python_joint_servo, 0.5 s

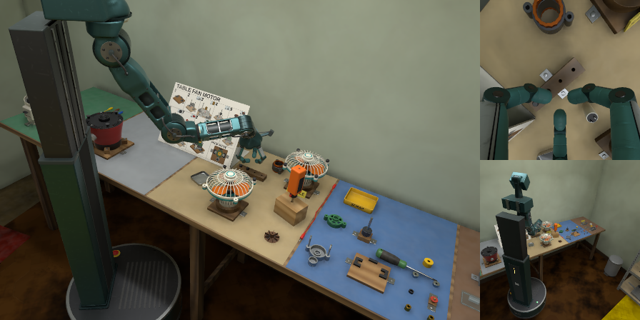R joints -7 25 73 39 -70 108, 583 131 884, 20 5 -98, -32 -94 -11, 26, tips 0 -22 137, 18 10 137, -19 11 137. Torso joints 763. Base. Camera 325 -1122 1747, 13 82 -56, 99 -11 7
arm.servo_j([-0.120, 0.430, 1.274, 0.684, -1.228, 1.886])
arm.gripper.move(0.026)
arm.move_thumb(0.000, -0.022, 0.137)
arm.move_index(0.018, 0.010, 0.137)
arm.move_middle(-0.019, 0.011, 0.137)
torso.move(0.763)
base.move(0.000, 0.000, 0.000)

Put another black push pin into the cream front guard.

arm.servo_j([-0.174, 0.612, 0.853, 0.695, -1.278, 1.730])
arm.move_thumb(0.000, -0.021, 0.137)
arm.move_middle(-0.019, 0.011, 0.136)
